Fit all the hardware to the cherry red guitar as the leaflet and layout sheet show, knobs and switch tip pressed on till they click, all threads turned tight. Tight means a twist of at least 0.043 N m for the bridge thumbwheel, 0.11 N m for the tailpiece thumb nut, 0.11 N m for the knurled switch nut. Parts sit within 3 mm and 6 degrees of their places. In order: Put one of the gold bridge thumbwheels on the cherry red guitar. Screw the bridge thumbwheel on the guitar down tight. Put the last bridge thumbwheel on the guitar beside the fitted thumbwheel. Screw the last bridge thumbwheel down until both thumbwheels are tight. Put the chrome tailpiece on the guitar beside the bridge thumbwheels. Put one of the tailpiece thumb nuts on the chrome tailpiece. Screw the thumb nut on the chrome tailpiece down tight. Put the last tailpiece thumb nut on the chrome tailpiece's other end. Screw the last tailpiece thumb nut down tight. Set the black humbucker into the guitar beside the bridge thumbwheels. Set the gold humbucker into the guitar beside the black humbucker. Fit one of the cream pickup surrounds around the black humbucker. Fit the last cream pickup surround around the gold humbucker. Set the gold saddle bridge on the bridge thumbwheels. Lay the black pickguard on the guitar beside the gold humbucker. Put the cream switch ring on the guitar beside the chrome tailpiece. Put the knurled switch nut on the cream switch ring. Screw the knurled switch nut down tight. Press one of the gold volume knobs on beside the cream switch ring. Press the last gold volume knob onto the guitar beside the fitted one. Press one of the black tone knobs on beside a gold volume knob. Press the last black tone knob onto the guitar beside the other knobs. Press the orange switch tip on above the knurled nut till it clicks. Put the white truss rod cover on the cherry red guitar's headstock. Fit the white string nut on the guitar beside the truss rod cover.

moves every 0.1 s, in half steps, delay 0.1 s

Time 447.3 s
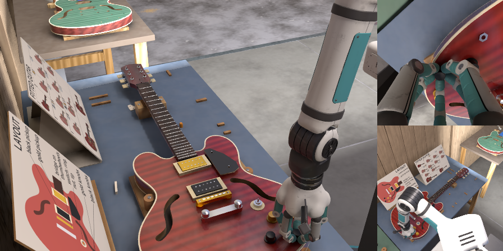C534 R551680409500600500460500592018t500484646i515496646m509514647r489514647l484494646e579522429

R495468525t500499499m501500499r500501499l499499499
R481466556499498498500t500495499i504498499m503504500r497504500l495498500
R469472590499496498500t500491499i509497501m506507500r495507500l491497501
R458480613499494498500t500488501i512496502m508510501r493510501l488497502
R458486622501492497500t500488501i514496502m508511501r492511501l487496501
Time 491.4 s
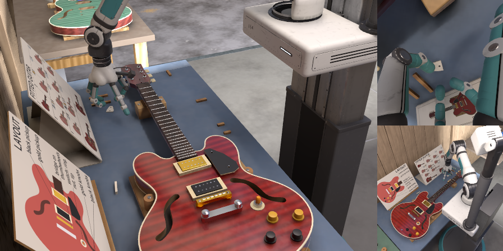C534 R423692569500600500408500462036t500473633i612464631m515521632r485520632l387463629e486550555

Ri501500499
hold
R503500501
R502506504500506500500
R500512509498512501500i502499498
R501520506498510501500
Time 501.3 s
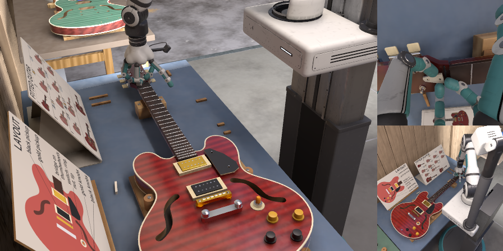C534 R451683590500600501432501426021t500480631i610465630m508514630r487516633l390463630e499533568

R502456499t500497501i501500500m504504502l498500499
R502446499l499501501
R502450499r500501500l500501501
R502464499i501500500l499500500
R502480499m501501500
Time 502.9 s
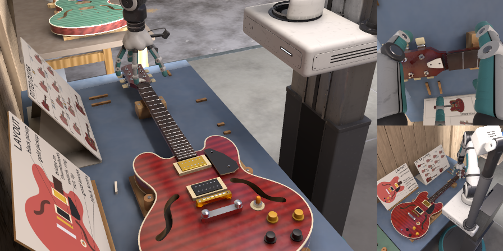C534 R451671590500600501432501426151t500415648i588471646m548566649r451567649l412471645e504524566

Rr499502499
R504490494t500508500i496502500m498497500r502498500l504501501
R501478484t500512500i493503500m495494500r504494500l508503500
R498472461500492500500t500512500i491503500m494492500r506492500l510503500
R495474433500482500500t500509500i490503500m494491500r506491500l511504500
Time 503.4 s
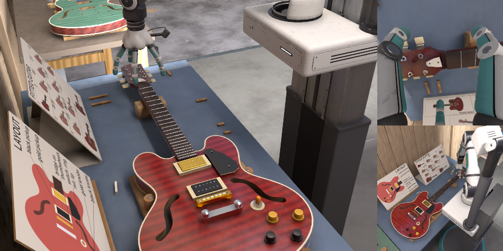C534 R451669588500600501432501426154t500417647i582473647m550569647r449570647l418473647e505523565

R493482411500468500500t500506500i490503500m494491500r506492500l510503500
R492486405500454500500t500505500i490503500m493491500r506492500l510503500
R492492403497440499500t500504500i489504500m493491500r506492500l511504500
R490492404497430499500t500505500i489504500m493491500r506492500l511504500
R492496405498426501500t500506500i489504500m493491500r506492500l511504500
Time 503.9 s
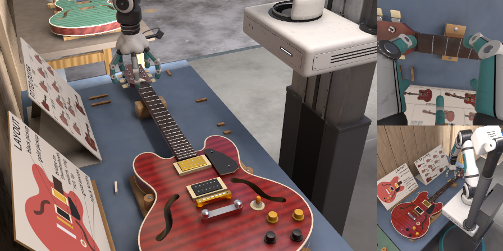C534 R449664566500600501461501408125t500428647i567478647m541556647r458557647l434478647e505518552

R492496405498426501500t500507500i489503500m493491500r506491500l511503500
R492498405500426500500t500508500i489503500m493491500r506491500l511503500
R492498403500424500500t500508500i489503500m493490500r507491500l511503500
R492498403498424501500t500509500i489504500m493490500r507491500l511504500
R491498406497426499500t500508500i489504500m493490500r507491500l511504500
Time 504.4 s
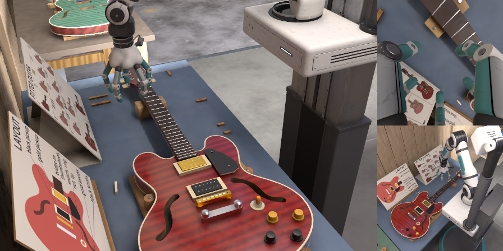C534 R447664541500600501530501405098t500438647i551483647m531543647r467545647l449483647e504517539

R492498408499426498500t500509500i488504500m493490500r507490500l512504500
R492500405498426501500t500510500i488504500m493490500r507490500l512504500
R492500405498426501500t500511500i488504500m493490500r507490500l512504500
R491500406498424501500t500511500i488504500m493490500r507490500l512504500
R491502406498426501500t500511500i494502500m496495500r507490500l505502500
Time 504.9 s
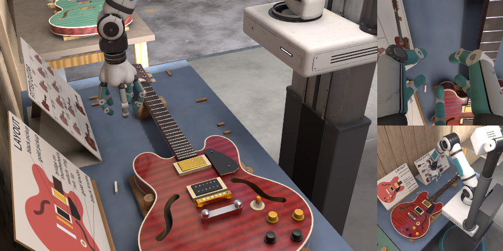C534 R444664515500600501584500446065t500453647i535489647m521529647r477531647l466489647e504519525

R491506406500426500500t500511500i494502500m496495500r504495500l505502500
R492510408499434498500t500512499i496501499r504495499l504501499
R492516408497444499500t500511499
R491522411498460501500t500507497i488504495m493490495r508489495l512503495
R491532411498476501500t500500501i499500500m500500499r501499500l501500500
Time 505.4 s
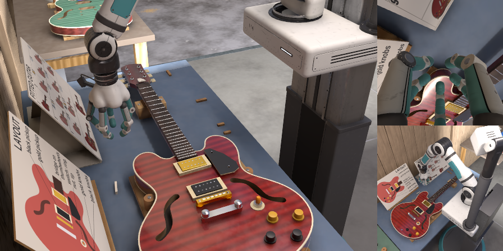C534 R442667489501600501600499506040t500470646i526492647m515521647r484522647l474492646e502525512

R493550419498490501500t500501501i501500501m501501500
R493572434t500505498i495502497m497495497r504495497l505502497
R497576459498500501500t500516492i480506489m488484489r512484489l519507489
R500564482t500501500i502499501m502502501r498502501l498499501
R500540500t500496503
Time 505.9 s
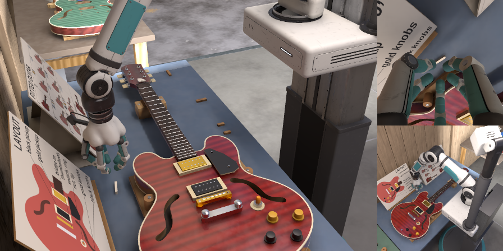C534 R440682470501600501598499518021t500478644i517495643m510514643r490514643l483495642e498540500

R502516504l487496507
R502502504
Rm501502501
hold
hold
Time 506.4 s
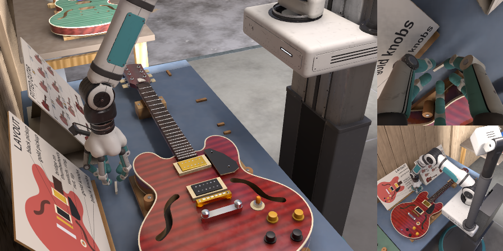C534 R440688469500600500598500517036t500474647i524492647m515521647r485521647l476492647e496544499

hold
R500498504
hold
R500498504
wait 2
R504508503
R504520503500498500500
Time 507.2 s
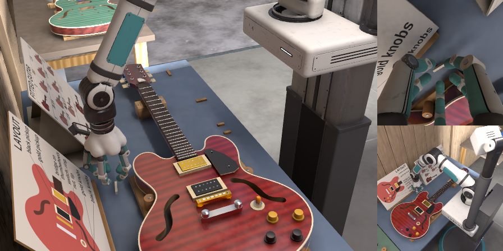C534 R440688470500600500598500517036t500474647i524492647m515521647r485521647l476492647e496544499

R504530503
R501532502
R501528502
R502522504
R501512502
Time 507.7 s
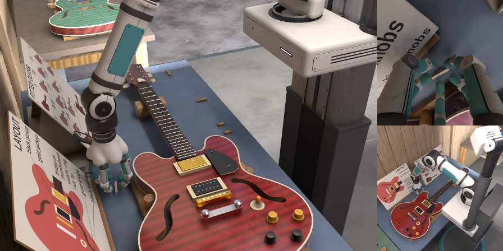C534 R440695470501600500598499518036t500474647i524492647m515521647r485521647l476492647e494550498

hold
hold
hold
Rt500504500i497501500m498497500r502497500l504501500
R502500504t500505500i495502500m497496500r503496500l505502500
Rt500505500m497496500l505502500
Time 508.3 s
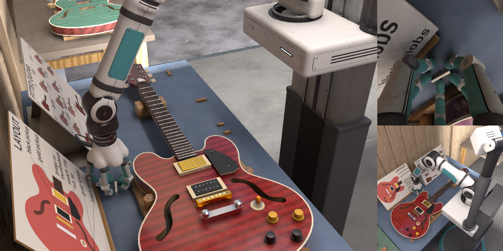C534 R440697470500600500598500518034t500476647i523492647m515520647r485520647l477493647e494552498

Rt500505500i495502500m497496500r503496500l505502500
Rt500505500i495502500m497496500r503496500l505502500
Rt500505500i495502500m497496500r503496500l506502500
Rt500505500i495502500m497495500r504495500l506502500
Rt500505500i494502500m496495500r501499500l506502500
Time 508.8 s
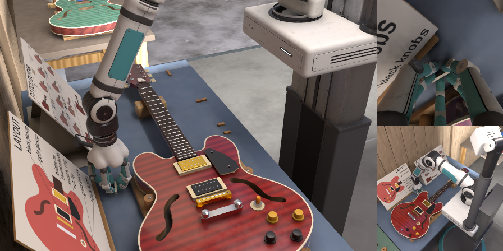C534 R440697470500600500598500518020t500483647i517494647m511515647r489515647l484495647e494552498

R501498502t500505500i494502499m500499499r500500499l507502499
Rt500505500i493503499l507503499
Rt500505500i493504499l508503499
Rt500506499i494503499l508503501
Rt500507499i491503501l508503500
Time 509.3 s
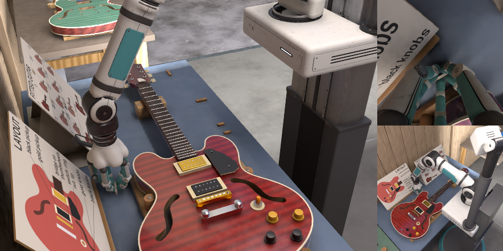C534 R440697469500600500598500518016t500489648i512496648m510515647r490516647l489496649e494552498

Rt500504498i491503498m498496498r502496498l508503497
Rt500505496i492503494m496494497r503494497l508502493
Rt500505496
Rm497494497l507502493
Rt500504497l507503495
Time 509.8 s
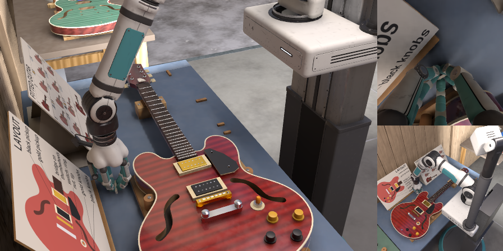C534 R440697470500600500598500518015t500490647i510497648m510515647r491516647l491497648e494552498

Ri494503496
Rt500503498l507503496
Rl506503496
hold
Ri495503496
Rt500503498
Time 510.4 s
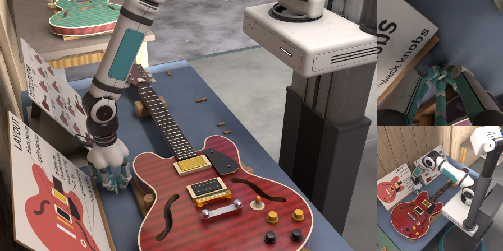C534 R440697470500600500598500518015t500490646i510497648m509515647r491516647l491497648e494552498

hold
Rl506504497
Rl505504497
hold
hold
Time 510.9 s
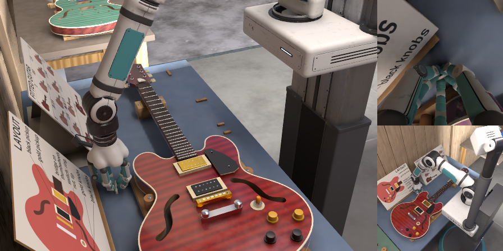C534 R440697470500600500598500518015t500490646i510497647m509515647r491516647l491498648e494552498

Rt500502498i495504497
Ri496504497
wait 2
Rl504504497
hold
R501494502
R501492502l504505497
R501488502
R502488504
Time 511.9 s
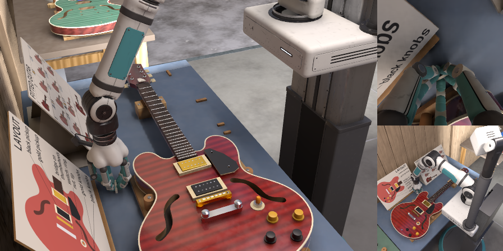C534 R440696470500600500598500518015t500490645i510497647m509515647r491516647l491498648e494551498

R501486502
R501480502
R501466502
R501450511500504500500
R505432529500510500500
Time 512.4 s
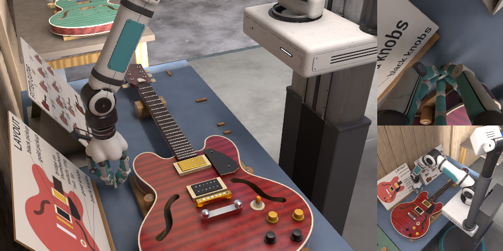C534 R441690470500600500598500518015t500490645i510497647m509515647r491516647l491498648e495547498

R508424556498520501500i497504498
R513432588497530499500t500502499
R517450610497540499500
R518466621499546498500l503505497
R518478623498548496500
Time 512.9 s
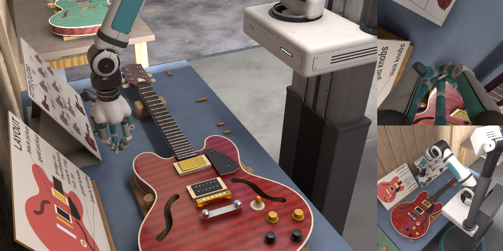C534 R443674490500600498600500492015t500490645i510497647m509515647r491516647l491498648e499530510

R518486623498548496500
R518492625499548498500i497505497
R519496627499548498500
R519498627499546498500
R520498624499548498500
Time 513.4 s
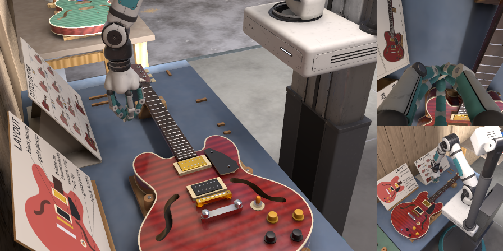C534 R447672523501600496586497450015t500490645i510497647m509515647r491516647l490498647e500523529

R520498624499548498500
R520500624498548496500
R518500625498548496500
R518502625500546496500
R518502621500542496500
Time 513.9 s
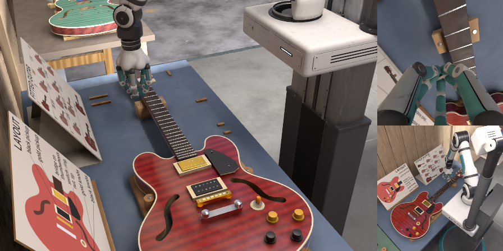C534 R451672556501600493556494417015t500490645i510497647m509515647r491516647l490498647e501522548

R518504612501534497500
R516506595502524499500t500501499
R512510568502514499500
R508512538i497505498
R504506516t500501499
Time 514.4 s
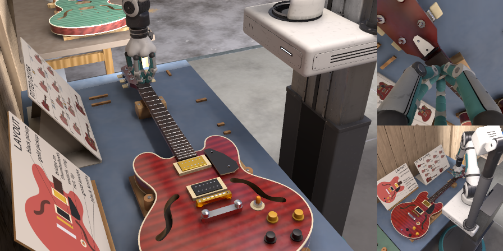C534 R454674581501600493534493406015t500489645i510497647m509515647r491516647l490498647e503525564

R502500504500500500500l503506498
hold
hold
hold
hold
R504498496
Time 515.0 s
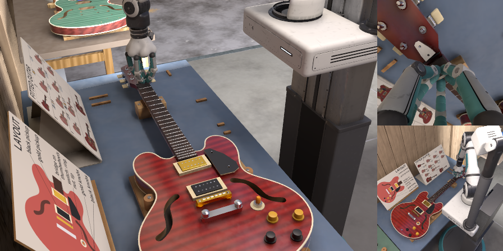C534 R454675582502600493534493406015t500489645i510497647m509515647r491516647l490498648e503526565

hold
hold
hold
Rl503505497
hold
hold
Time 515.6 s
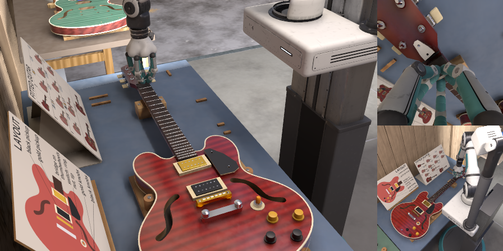C534 R454675582502600493534493406015t500489645i510497647m509515647r491516647l491498647e503526565

hold
hold
hold
hold
hold
hold
hold
hold
Rt500502499
Ri497504498
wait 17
R502500499498500501500
R502504499495500498500
R503506501492502497500
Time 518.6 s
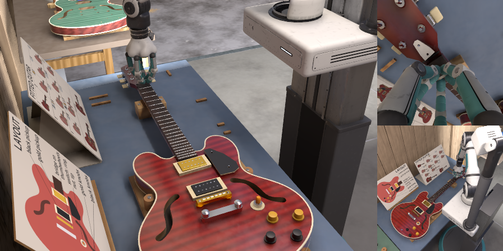C534 R454675581501600492534492407015t500489645i510497647m509515647r491516647l490498647e503526565

R503508501492502497500
R503508501
R503508501
R502508499500500500500
R502508499
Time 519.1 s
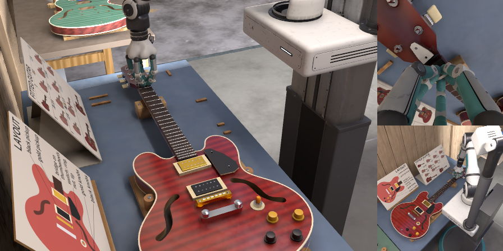C534 R454678582503599487533487407015t500489645i510497647m509515647r491516647l490498647e501529567

R502506499
R502498499
hold
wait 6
R503496501
R503492501
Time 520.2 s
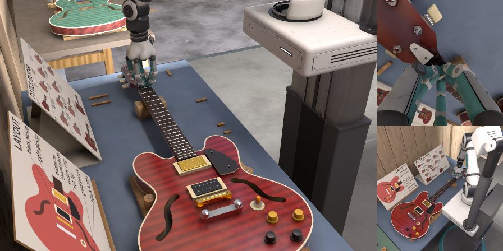C534 R454679582504599487533487407015t500489645i510497647m509515647r491516647l490498647e501530568

R503490501
R504490498
R504488498
R502486499
hold
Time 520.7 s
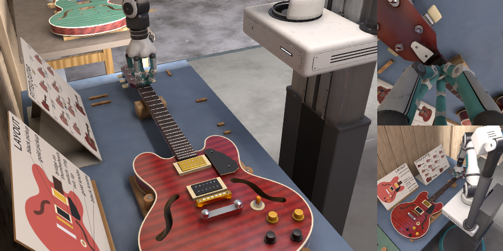C534 R454676582503599487533487407015t500489645i510497647m509515647r491516647l490498647e502528567

hold
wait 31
R502500499
R503504501497500499500
R504508500
R504510500
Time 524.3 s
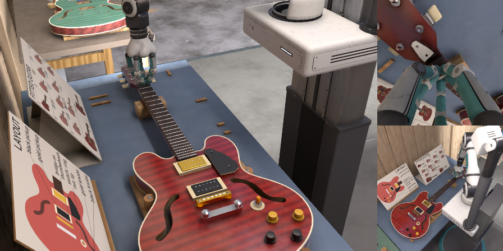C534 R454676582504599487533486407015t500489645i510497647m509515647r491516647l490498647e502528567

R503510501
R502508499
R502506499
R502498499
hold
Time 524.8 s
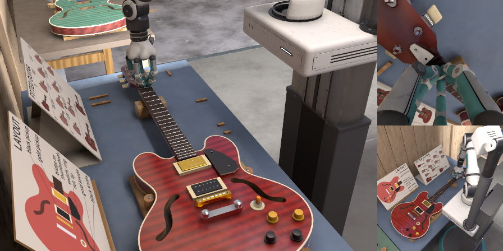C534 R454679582504599486533486407015t500489645i510497647m509515647r491516647l490498647e501530568

hold
hold
R504498500
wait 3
R502496499
R502492499
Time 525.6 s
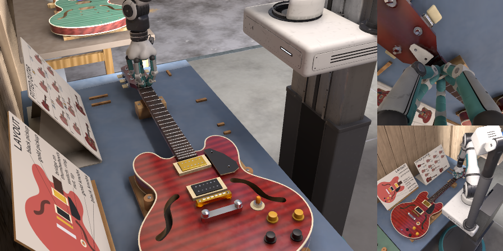C534 R454679582504599486533486407015t500489645i510497647m509515647r491516647l490498647e501530568

R502490499
R502490499
R502488499
R502486499
hold
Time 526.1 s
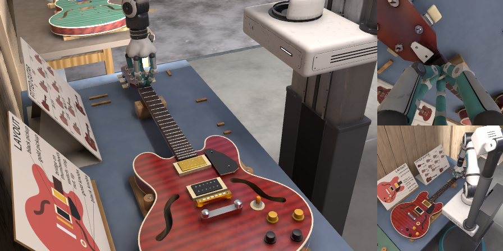C534 R454676582504599486533486407015t500489645i510497647m509515647r491516647l490498647e502528568

hold
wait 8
R504498500
hold
hold
hold
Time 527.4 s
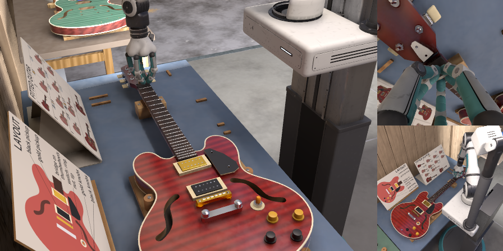C534 R455676582504599486533486407016t500489645i510497647m509515647r491516647l490498647e502528568

hold
Rt500501499
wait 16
Rl504505498
hold
R502502499502502499500
R502508499l504505497
R504510498502502499500
R504510498
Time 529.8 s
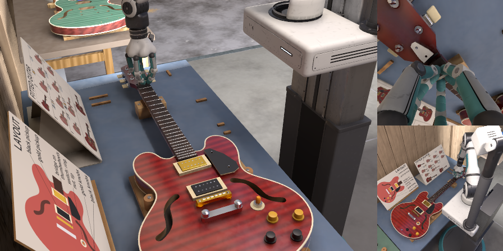C534 R454677582504599487532486406016t500489645i510497647m509515647r491516647l491498648e502529567

R504508498
R502506499
Rt500502499
R502498499
hold
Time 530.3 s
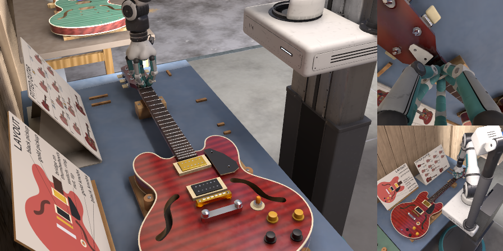C534 R454679582505599487532487406016t500489645i510497647m509515647r491516647l491498647e501530568

hold
hold
hold
Ri496504497
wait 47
Rt500501499
hold
hold
hold
hold
hold
hold
hold
hold
hold
Rt500502499
hold
hold
hold
hold
hold
hold
hold
hold
hold
hold
hold
hold
hold
hold
Rt500499500i498503498m498496498r501495498l501503498
Rt500492501i506500500m501499499r498499499l492501500
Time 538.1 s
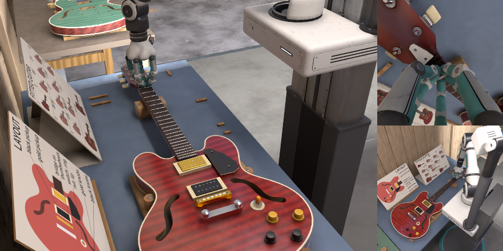C534 R454679582505599487532486406016t500489644i510497647m509515647r491516647l491498647e501530568

Rt500486501i513498500m503503500r496502500l485498500
Rt500486501i514498500m504503500r496503500l484498500
Rt500492500i512497500m504503500r496502500l487497500
Rt500497501i506498500l492497500
Rt500500501i501499500m501501500r499501500l498498500
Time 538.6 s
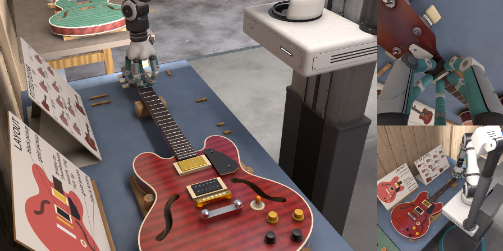C534 R454679582505599487532486406031t500474645i523494646m513518647r487518646l476495647e501530568

Rt500501500l501499500
Rt500502500i498500500l503499500
Rr501500500
R504498500
R504486500i499499500l502499500
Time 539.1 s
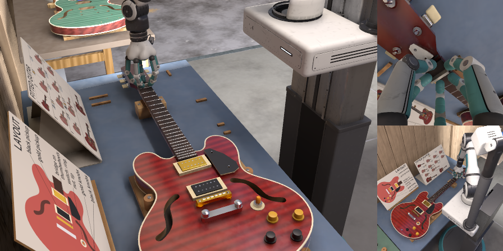C534 R454679582505599487532486406031t500476646i523494646m514519647r486519646l476494646e501530568

R504470498504500500500l501500500
R502460499513500504500l501500500
R503462496521500507500
R503472496519500506500
hold
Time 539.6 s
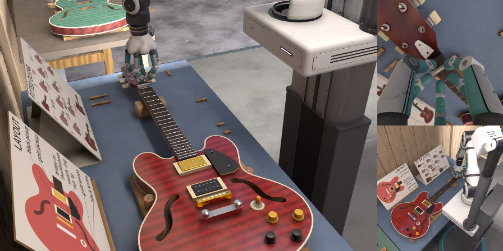C534 R455671582501600498532497405031t500476646i522493646m514519647r487519646l478493646e504523564

R502498499503500501500
hold
hold
R504488507t500499500i502499500m501501500r498501500l498499500
R503480519500502500500t500495500i505498500m503504500r496504500l495498500
